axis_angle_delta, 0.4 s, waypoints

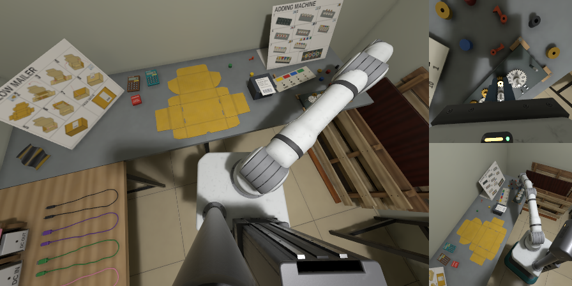R 560 -549 42, 0 1 -100, -47 -88 -1, 11. Base. Camera -20 149 696, 36 -1 -93, -1 -100 0

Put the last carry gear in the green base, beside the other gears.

position: 0.0 0.0 -0.7; gripper: 0.0
